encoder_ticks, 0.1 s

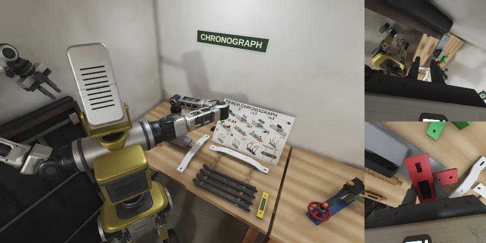R joints 71 90 -79 124 -95 83 48, 316 -382 112, 0 -1 -100, -25 -97 1, 40. L joints -15 131 60 98 148 -92 91, 330 181 503, 15 -38 -91, 64 -66 38, 26. Torso joints 428. Base. Camera -547 -17 886, 72 -34 -61, -43 -90 -1
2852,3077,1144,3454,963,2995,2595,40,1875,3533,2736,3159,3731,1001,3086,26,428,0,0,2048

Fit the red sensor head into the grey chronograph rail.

2834,3077,1143,3454,951,2976,2801,30,1875,3533,2735,3160,3731,1001,3086,26,428,0,0,2048
